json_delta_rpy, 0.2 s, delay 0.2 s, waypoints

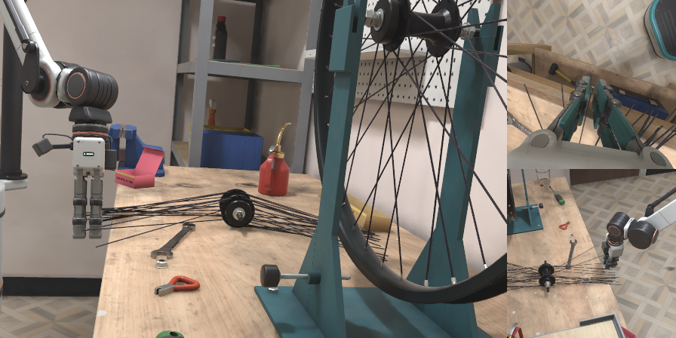R 564 -28 -5, 19 -14 -97, -70 67 -23, 13. Camera 1303 -673 275, -52 84 -15, 84 54 10

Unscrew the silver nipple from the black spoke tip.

{"arm": {"position": {"x": 2.9, "y": -0.3, "z": -0.2}, "rotation": {"roll": 16.6, "pitch": 16.3, "yaw": 7.6}, "grip": 0.10}}
